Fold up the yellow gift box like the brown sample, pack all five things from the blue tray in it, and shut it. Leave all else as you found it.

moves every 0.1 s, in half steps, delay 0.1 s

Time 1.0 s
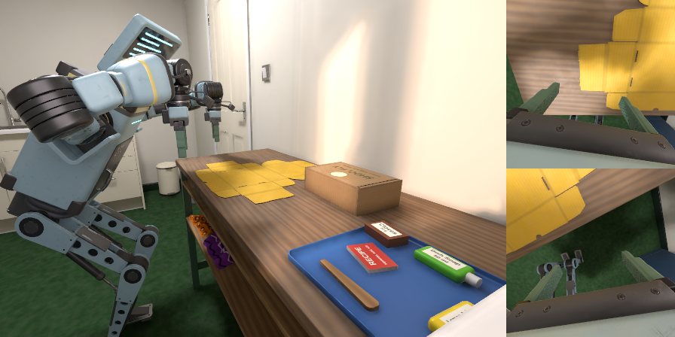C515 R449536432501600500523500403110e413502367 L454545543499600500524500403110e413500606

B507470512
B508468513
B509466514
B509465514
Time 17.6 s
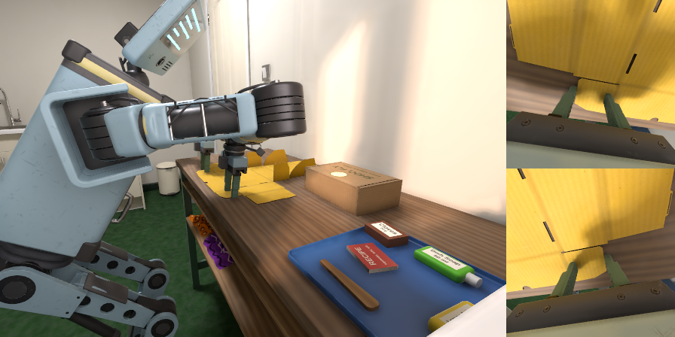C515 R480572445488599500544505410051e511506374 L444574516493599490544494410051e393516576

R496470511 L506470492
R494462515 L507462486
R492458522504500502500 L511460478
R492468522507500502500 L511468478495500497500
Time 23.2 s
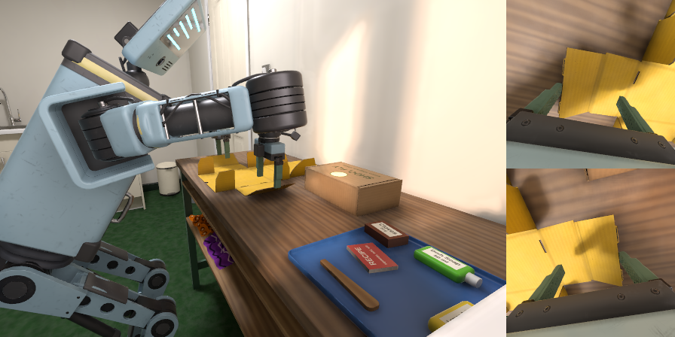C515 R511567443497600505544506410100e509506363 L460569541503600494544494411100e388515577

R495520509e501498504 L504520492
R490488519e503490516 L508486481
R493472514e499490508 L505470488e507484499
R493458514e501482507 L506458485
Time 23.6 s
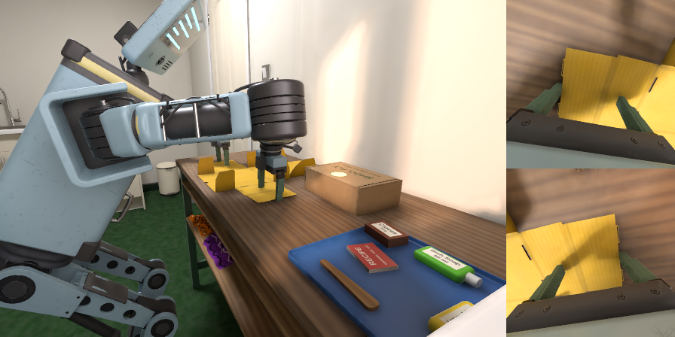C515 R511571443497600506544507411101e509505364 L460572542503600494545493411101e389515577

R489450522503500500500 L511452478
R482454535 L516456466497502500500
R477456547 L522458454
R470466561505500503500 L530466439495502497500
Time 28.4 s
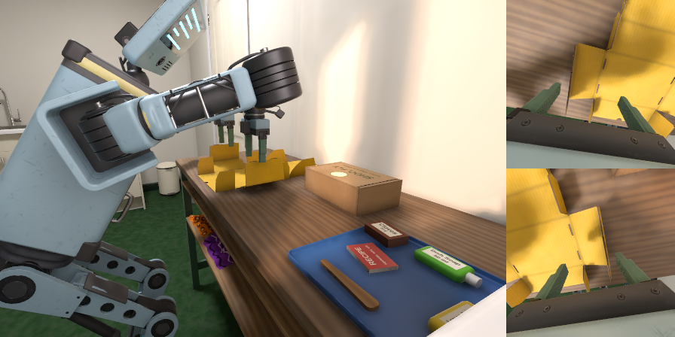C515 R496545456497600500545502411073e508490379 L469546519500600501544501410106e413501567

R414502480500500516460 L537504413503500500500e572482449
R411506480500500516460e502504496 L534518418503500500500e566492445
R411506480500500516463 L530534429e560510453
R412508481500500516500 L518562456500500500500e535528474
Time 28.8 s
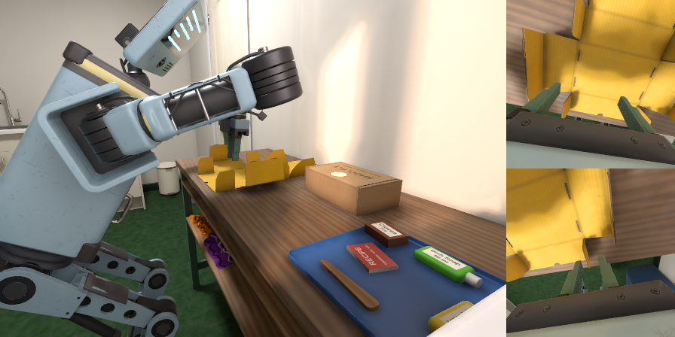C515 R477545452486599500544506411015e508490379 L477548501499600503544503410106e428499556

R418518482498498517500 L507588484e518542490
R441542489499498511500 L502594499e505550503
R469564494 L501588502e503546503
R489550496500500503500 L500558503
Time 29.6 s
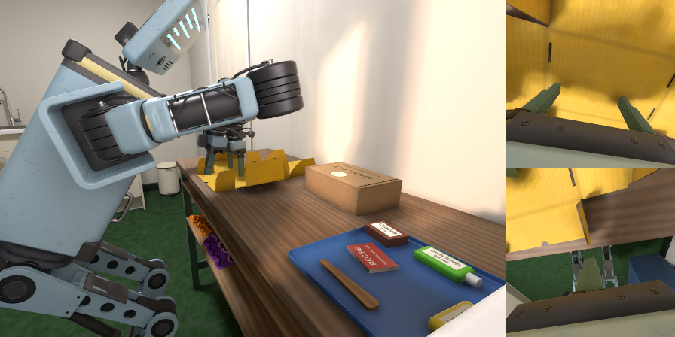C515 R461556448477597500544510411000e510496381 L478571497499600503544503410106e430510555

R503518497 L500518500500498500500
R503532497 L501530502
R503538497 L501526502
R506536498500498500500 L501516502
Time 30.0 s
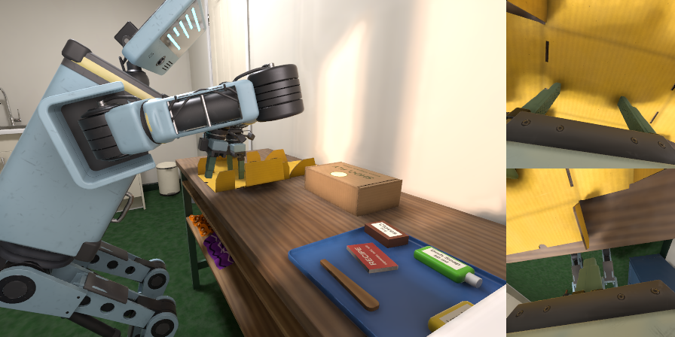C515 R462561448477597500544510411000e510500381 L478574497499600502545503411105e430513556

R510524500 L501518502
R513508503 L500520503
R512498505 L500522503
R511492507 L500524503
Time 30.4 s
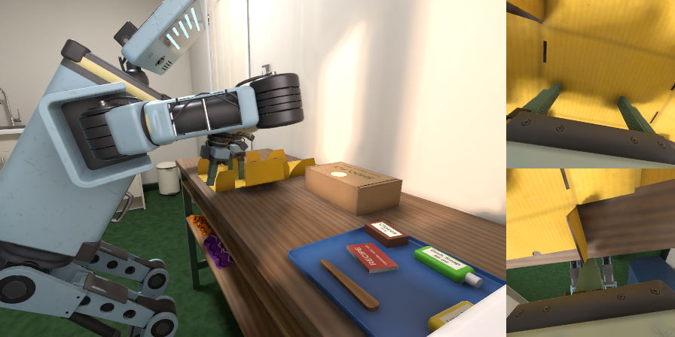C515 R463565448477597499545510411000e511502381 L478574497500600501545501411105e430513556

R516484510 L500526503
R525474511500500503500e496482498
R530468514498500504500
R535468518498500504500
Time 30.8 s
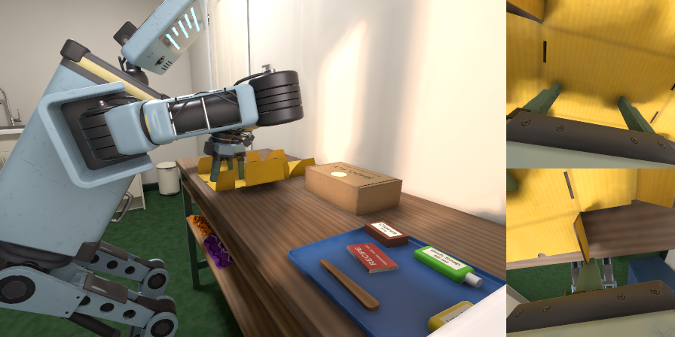C515 R467560450476597499545510411000e510499380 L478574497500600501545501411105e430513556

R542472523
R550476526498500501500
R555484530498500501500 L498526501
R557494528498500501500
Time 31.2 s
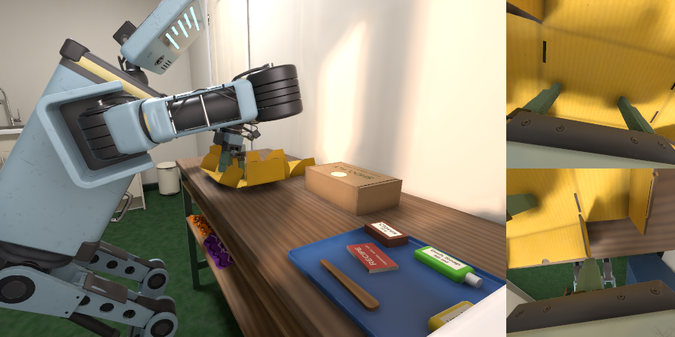C515 R473554453473596497545510411000e510498381 L479574497500600501545501411105e430513556

R556504527498500501500
R550512526498500501500
R541518521498500501500
R531520516498500501500
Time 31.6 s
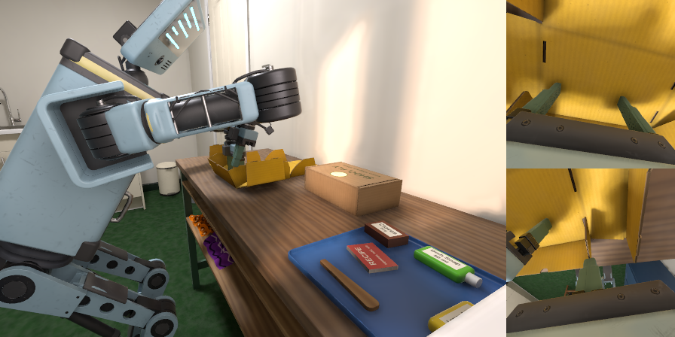C515 R485553459471596496545511411000e510500386 L479574497500600501545501411105e430513556

R520520509
hold
R485508491e500494490
R462500479502500499500e497484484
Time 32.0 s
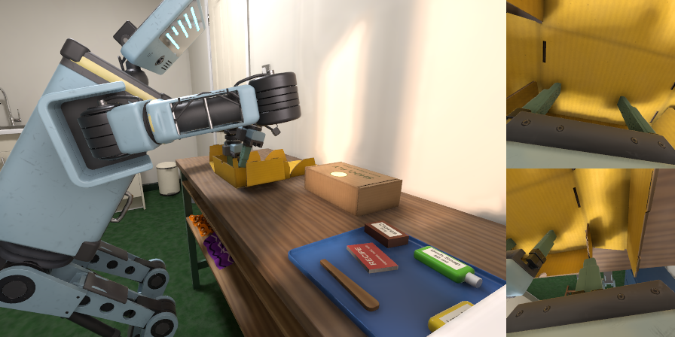C515 R488554461471596496545511411000e510500386 L479574497500600501545501411105e430513556

R449500472500500497500
R454500473500502497500
R507480496
R563460523500500497500
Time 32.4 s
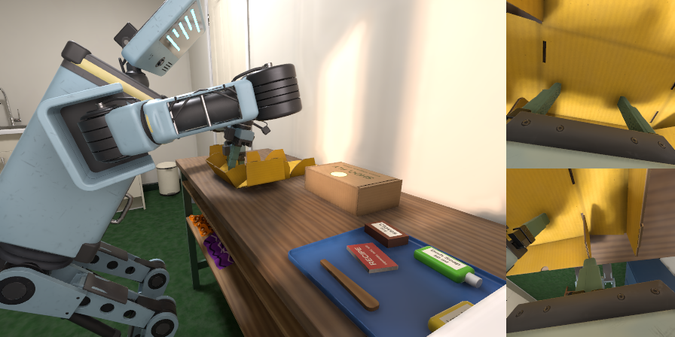C515 R479552456473596497545510411000e510497383 L479574497500600501545501411105e430514556

R592468543502500493500
R600488552507500489500e497492531
R604500554507500486500
R604504554507502486500
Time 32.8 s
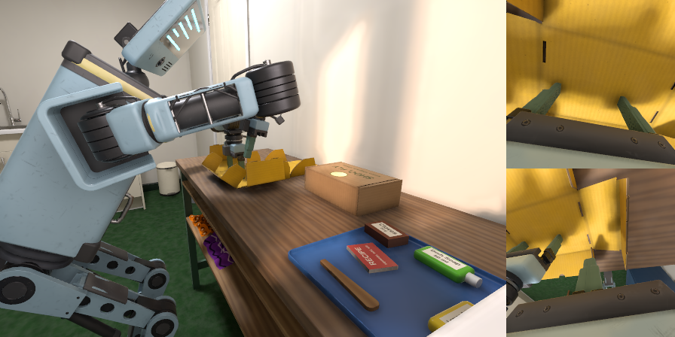C515 R495546463477597500545511411000e509495387 L479574497500600501545501411105e430514556

R603508555507502486500
R604506557509502485500e492502553
R604506557507502484500
R601510554506502485500
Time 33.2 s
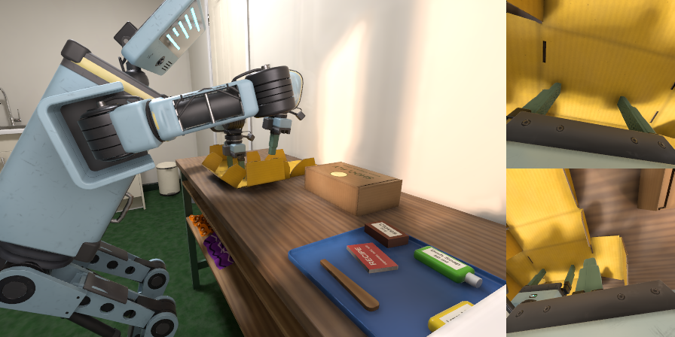C515 R520546476488599506545511411000e508497401 L479574497500600501545501411105e430513556

R582536544505500488500
R557558531505500491500
R532546517
hold
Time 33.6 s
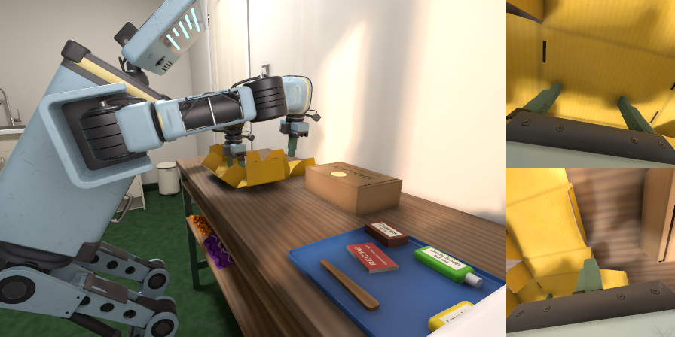C515 R535554484495599509545510411000e506503410 L479574497500600501545501411105e430513556

hold
hold
R503504500
hold
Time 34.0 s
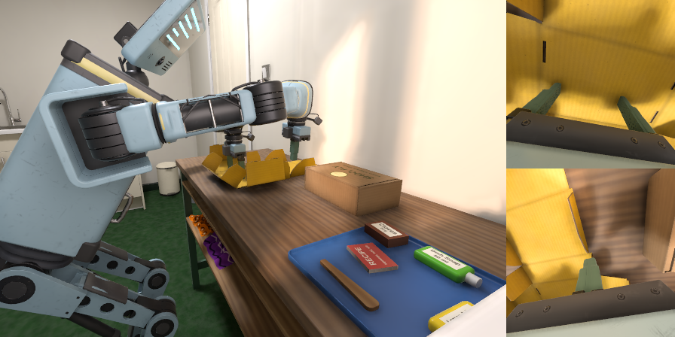C515 R536555484495599509545510411000e506503410 L479574497500600501545501411105e430513556

R503504500
R504506502
hold
hold
hold
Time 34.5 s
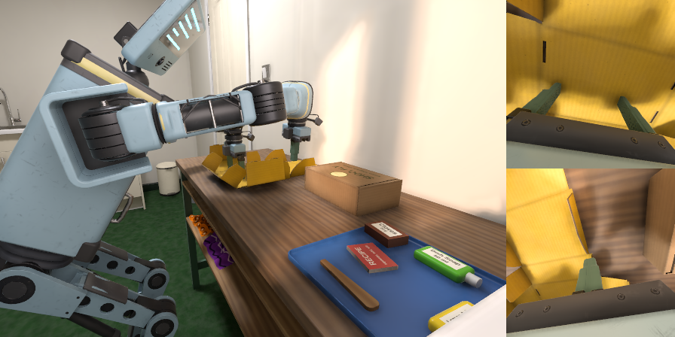C515 R536555485495599509545510411000e506503410 L479574497500600501545501411105e430513556

R503534503500498500500
R504560505e501522504
R501554502
R497524500
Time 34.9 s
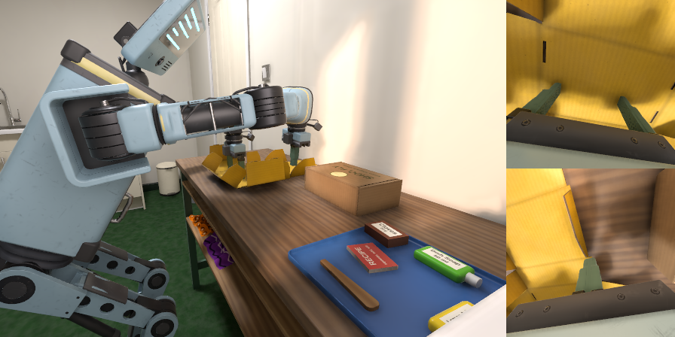C515 R536563485495599509546510412000e506506411 L479574497500600501545501411105e430513556

R492510496502500499500
R493500495502500496500
R492484494507500489500
R486474493509502482500
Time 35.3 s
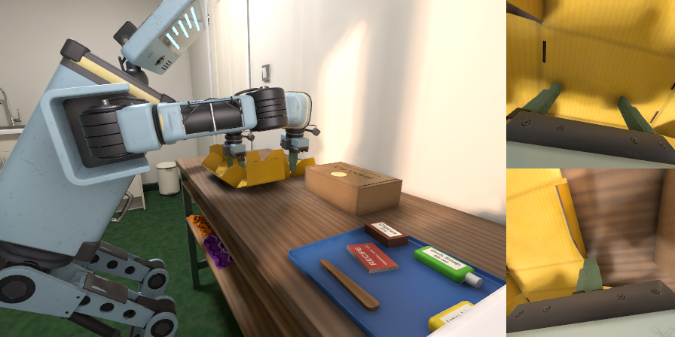C515 R534564484498599511546510412000e508505406 L479574497500600501545501411105e430513556

R476470486512502477500
R468468483515502474500
R458472477516502472500
R450478474516504472500e500462443
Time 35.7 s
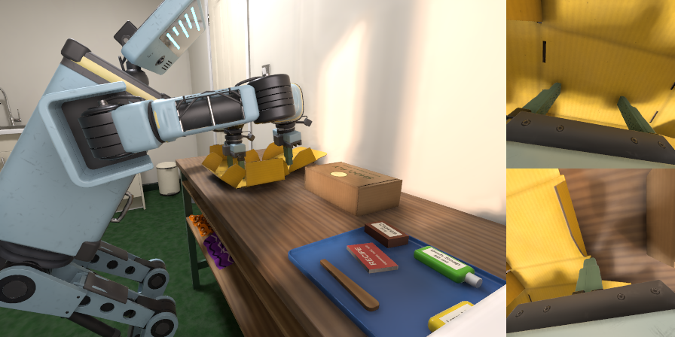C515 R530556482519596521546510412000e509498393 L478574497500600500545500410105e430513556

R446488472513504471500
R445498470511502470500
R449508472510502471500
R453516474507502474500
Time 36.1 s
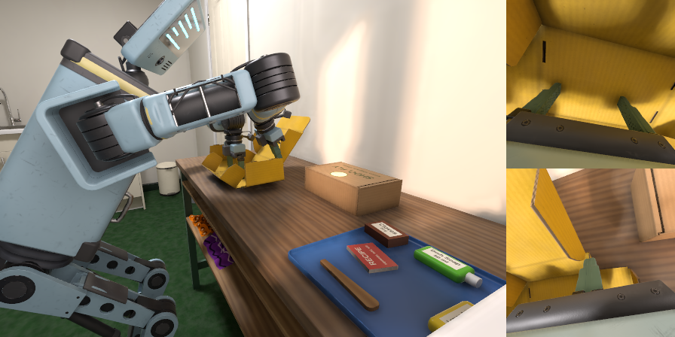C515 R519552476542585531547509412000e509492385 L478574497500600501545501410105e430513556

R462520479505502478500e498496507
R472522484503500482500e499500511
R482522491501500489500e500504513
R492522494501500494500
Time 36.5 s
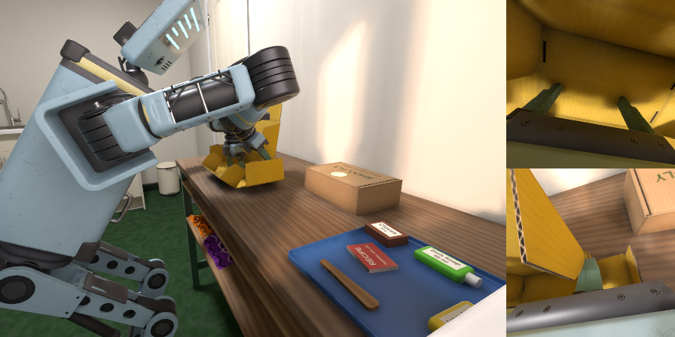C515 R512553472557574535547505412000e508491386 L478574497500600501545501410105e430513556

R497522497
R502524499
R504524499
hold
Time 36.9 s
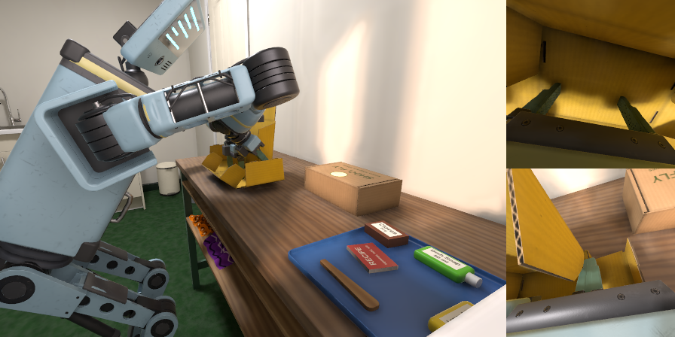C515 R510553472560572536547505412000e508491386 L478574497500600501545501410105e430513556

hold
L500496503
L498464504504500505460
L494420505501508502460e494452502
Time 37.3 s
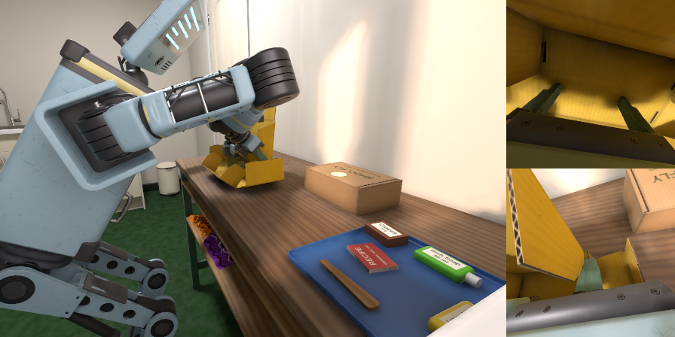C515 R510553472559572536547505412000e508491386 L478573497499600502545502411106e430512556

L487390506500518500460e485434507
L487380506499526498470
L489382506496532495500
L495396504498548488500
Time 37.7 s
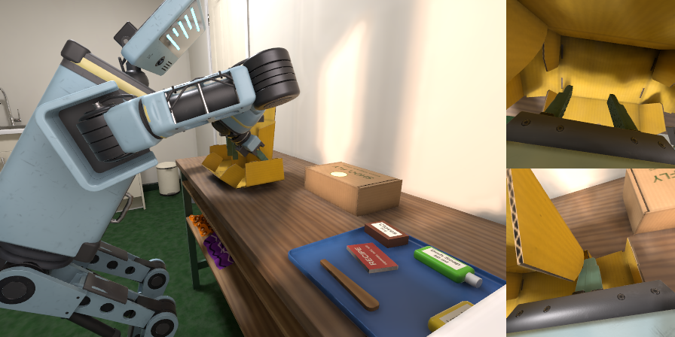C515 R510553472559572536547505412000e508491386 L476549498501600501531500405056e426499558

L500408503499564480500
L504414502501574476500e472468513
L506414501501576476500
L507412499500576474500
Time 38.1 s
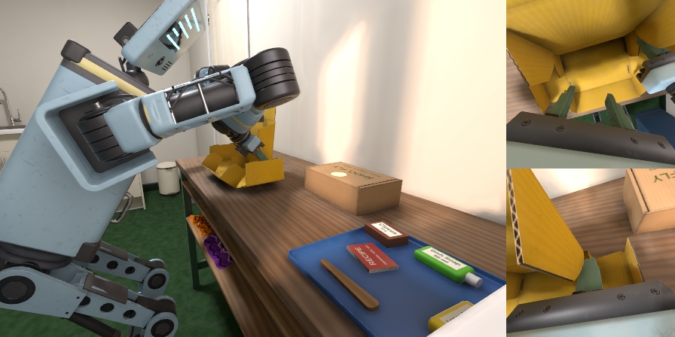C515 R510553472559572536547505412000e508491386 L475531499513599497490498401056e422494560

L510416500500574474500
L518416500502574477500
L531418500507572484500
L558422501515564493500e537462457
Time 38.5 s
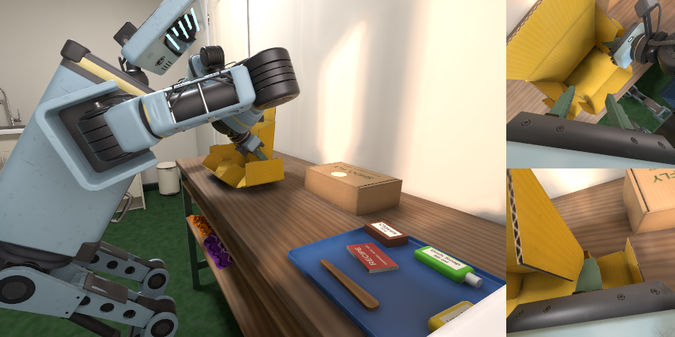C515 R510553472559572536547505412000e508491386 L477512498527595485439505421056e418491561

L583432507521554501500
L603462521518538503500
L603496534510518502500
L567510531506506501500
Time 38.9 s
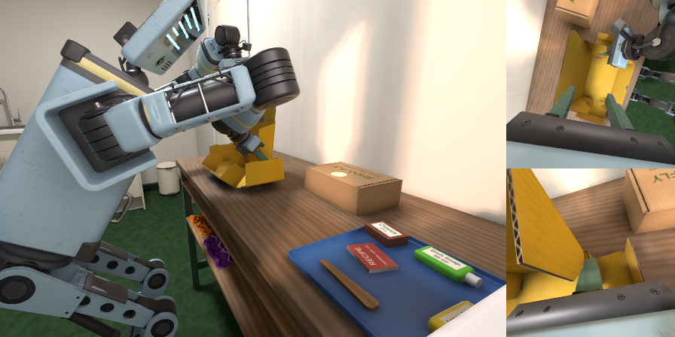C515 R510553472559572536547505412000e508491386 L495497501522597486412513454056e431484546

L527508514
hold
L504504502500498500500
hold
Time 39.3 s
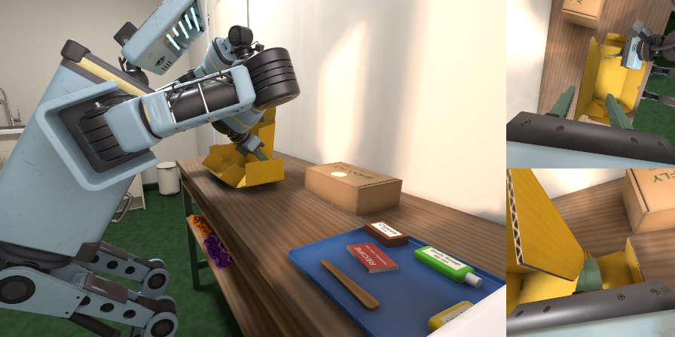C515 R510553472559572536547505412000e508491386 L501498503522597488411514456056e432484545

L505506503
L508522506
L510540510500498500464
L513552510e496522517
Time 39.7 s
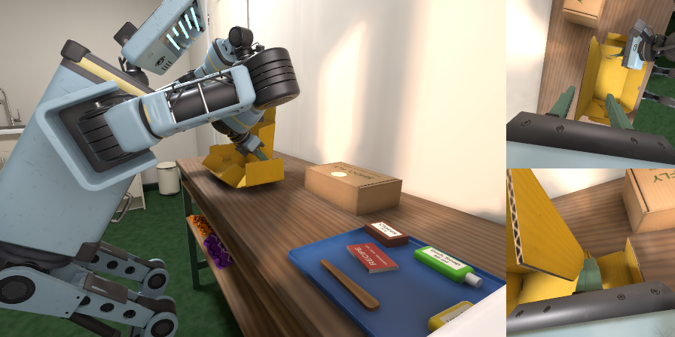C515 R510553472559572536547505412000e508491386 L501501504522597488412514455056e432486546

L511550507498500501460
L507530505498500501463
L504514502
hold
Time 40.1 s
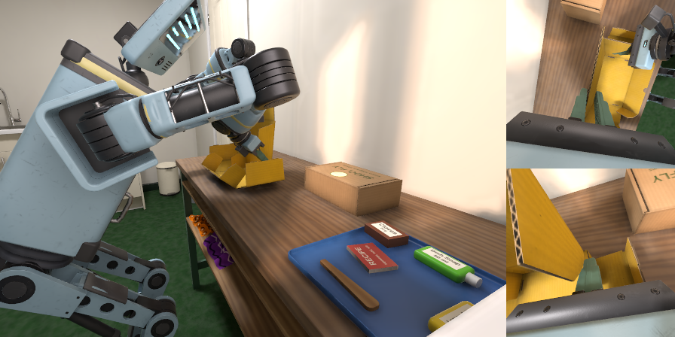C515 R510553472560572536547505412000e508491386 L503509505522597487412514454004e432489548

L510506502502500499500
L541516518505500491500
L575530537509500485500
L588548544509500485500
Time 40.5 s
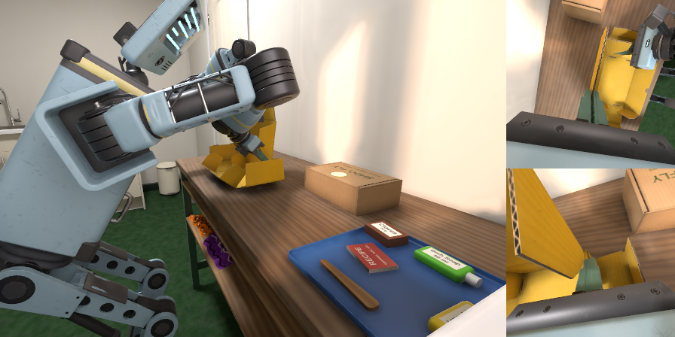C515 R510553472559572536547505412000e508491386 L507510507525596489412518455002e434490547

L585564544507498489500
L576578539504498492500
L566588533503498495500e518540490
L551594528503498495500e514540499
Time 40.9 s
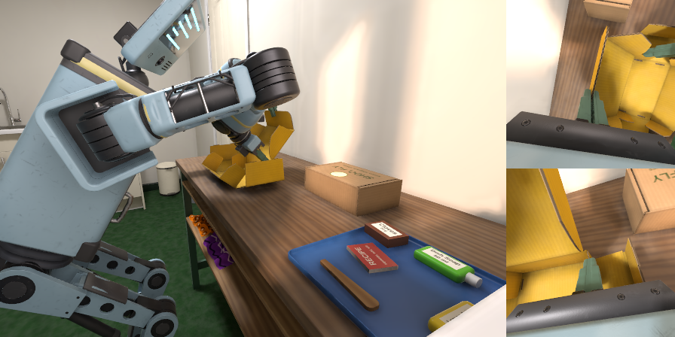C515 R510553472559572536547505412000e508491386 L523523516532595492414525456002e438498544

L538600521e505546503
L524606514502498496500
L514606507502498496500
L497608500503498497500
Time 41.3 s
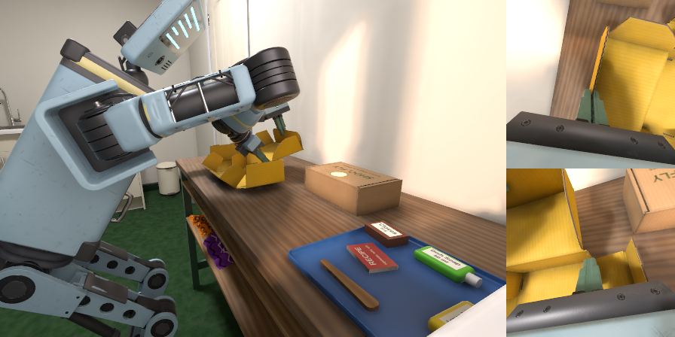C515 R511553472559572536547505412000e508491386 L530544519535594494415529456002e439509546

L488598495503498497500
L491562495
L501518502
L515472509500500503500e511476488
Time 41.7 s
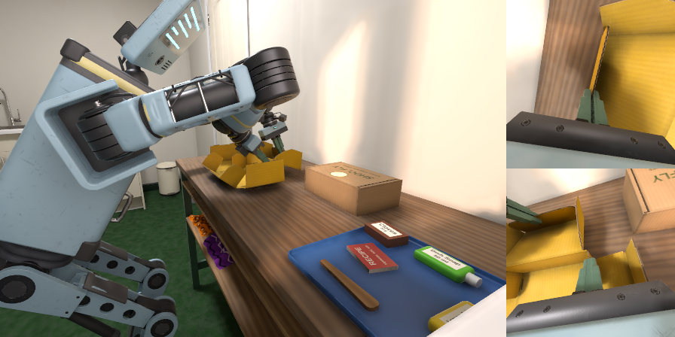C515 R511553472559572536547505412000e508491386 L527559517536593494415530457002e437516549

L523440512498498507500e518458475
L520422512496498508500e523450468
L514418507496498508500
L504416502496498508500
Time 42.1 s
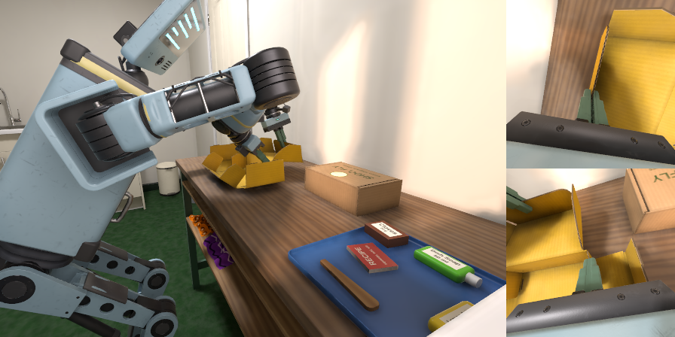C515 R510553472559572536547505412000e508491386 L530546519530595492413523456002e441506542

L496418498496498508500
L485420491495500509500
L480430491496500508540
L486456493498500504540
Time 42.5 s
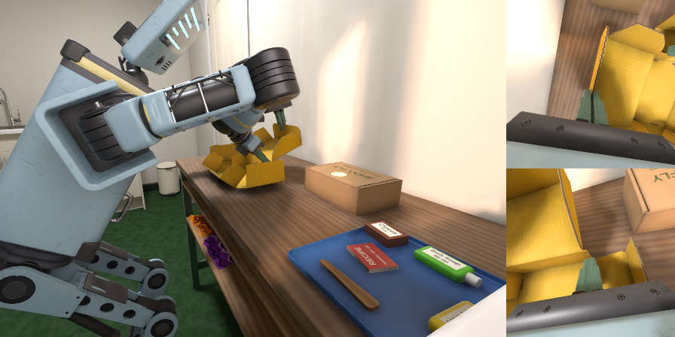C515 R510553472559572536547505412000e508491386 L528529518523597488412515455002e443497537

L499486498498498501540
L503500500500500500531
L503502500500500500500
hold
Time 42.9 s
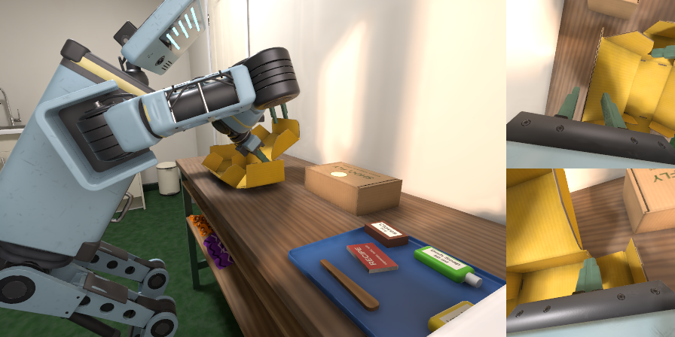C515 R510553472559572536547505412000e508491386 L526525517522597488412514455048e443496537

L500496500501500502510
L488458495507498505500
L470426489512498508500e492444481
L445454483512498508500
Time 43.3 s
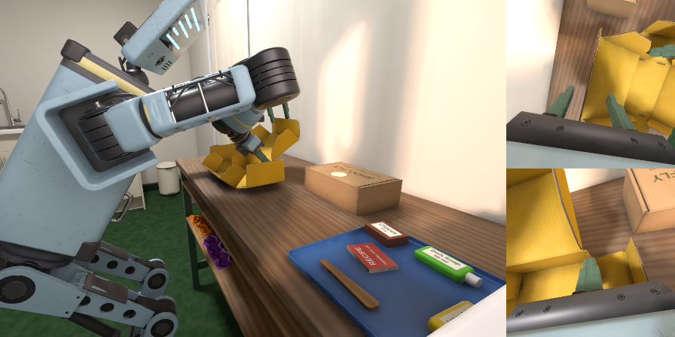C515 R510553472559572536547505412000e508491386 L524519516520598491412513454060e442490535

L426506486510498510500
L415538487506500511500
L402548482506500513500e457518564
L395552480506498513500e450504559
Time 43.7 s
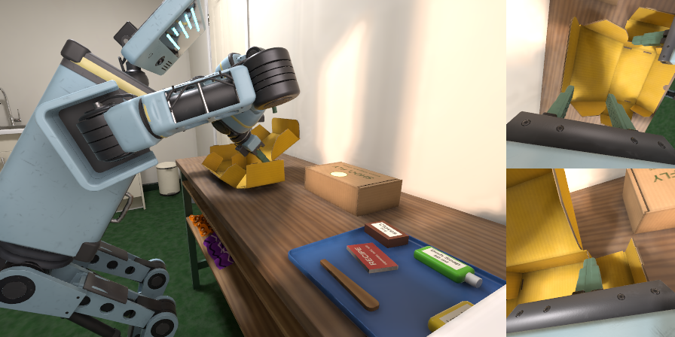C515 R510553472559572536547505412000e508491386 L507519513513599498412511455060e434492547

L392554482506498513500e449506555
L393558490505500512500e451520553
L394562497500500510500e448526553
L395562501496500508500
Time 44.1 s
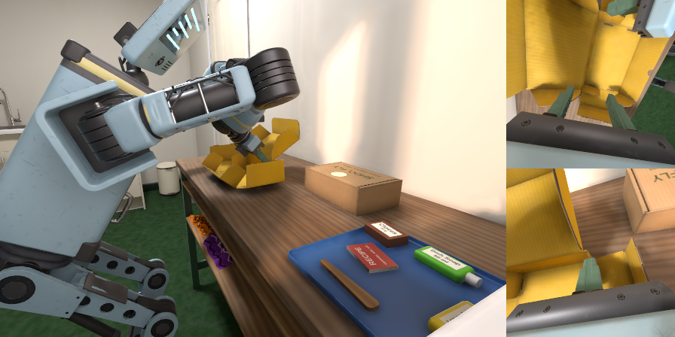C515 R510553472559572536547505412000e508491386 L484530510506600503411507455060e423495559

L394562504495500509500
L404568506
L421580505495500507500
L446572503
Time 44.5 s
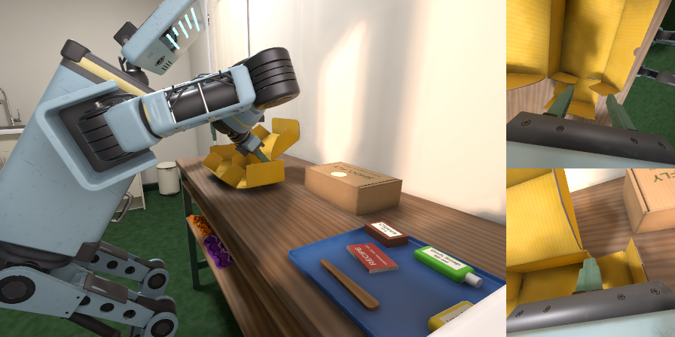C515 R510553472559572536547505412000e508491386 L462543510502600501411502454060e411503569

L476540502498500504500
hold
L503502500
hold
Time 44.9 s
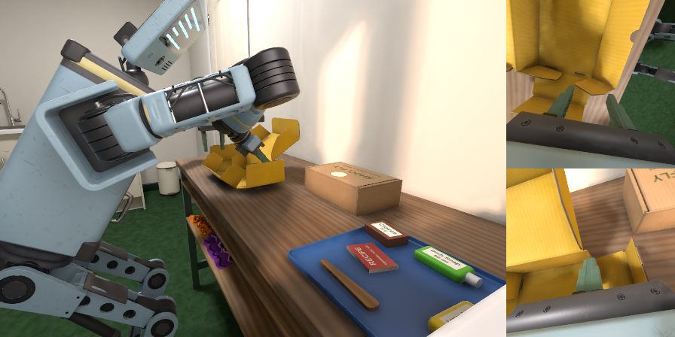C515 R510553472559572536547505412000e508491386 L457551511500600500411500454060e409506570

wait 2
L507502502
hold
L504504502
hold
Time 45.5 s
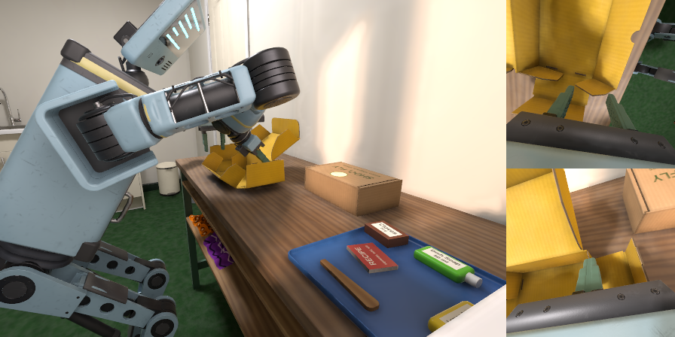C515 R510553472559572536547505412000e508491386 L457551511500600500411500454060e409506570

hold
L504516502e497502503
L508530504e500506500
L514524507
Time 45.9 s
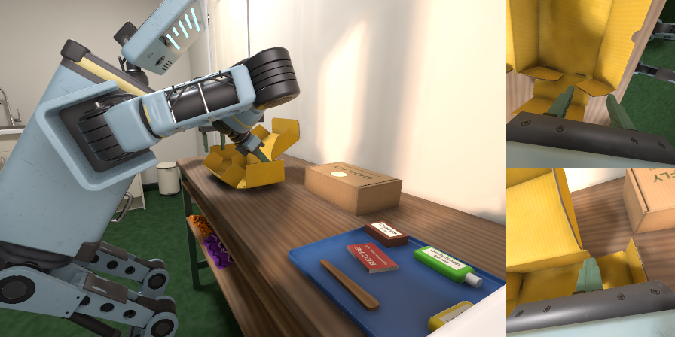C515 R510553472559572536547505412000e508491386 L457553511500600500411500454060e409507570

L522508511
L531504516
L536506519
L541510521
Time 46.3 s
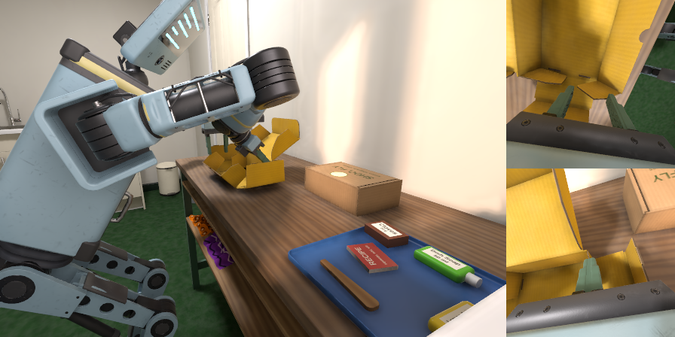C515 R510553472559572536547505412000e508491386 L462554513499600499411499454060e410507569

L541514521
L536520519
L532522517
L527524514
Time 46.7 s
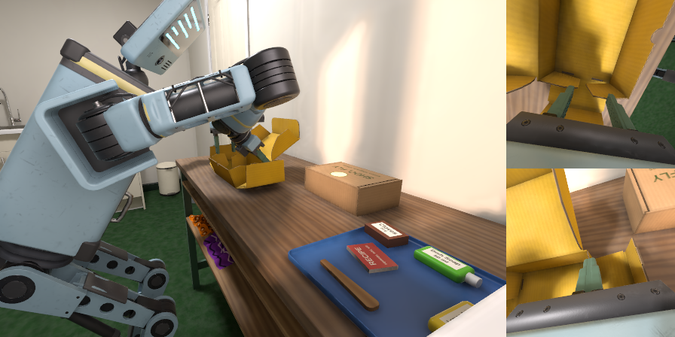C515 R510553472559572536547505412000e508491386 L468555517499600499411499454060e412508569

L522524511
L511522504
L504520499
hold
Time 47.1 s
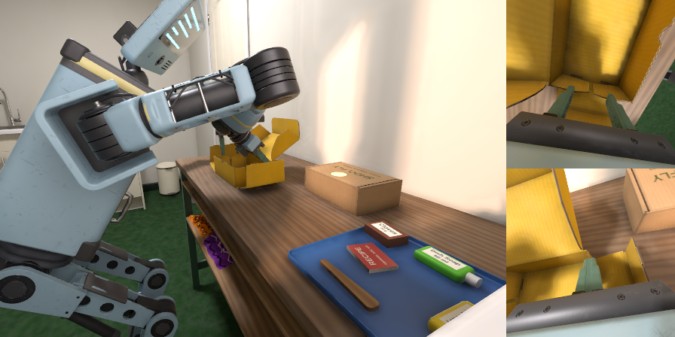C515 R510553472559572536547505412000e508491386 L473557519499600499411499454059e414509568

hold
hold
R496494493482504520500 L500518497
R484466484471504537540 L500520497
